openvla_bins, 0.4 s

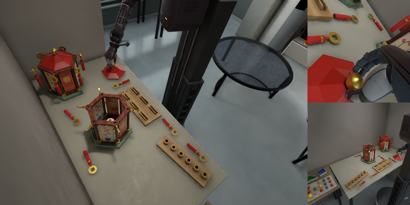R -277 -258 1221, -12 61 79, -40 69 -60, 31, tips 12 17 105, 20 61 105, 5 61 105, -8 34 55, -18 33 50. Base. Camera 910, 12 -61 -78

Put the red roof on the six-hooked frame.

128 128 128 128 128 128 21 128 132 128 128 123 128 128 125 128 128 128 128 128 128 128 128 128 128
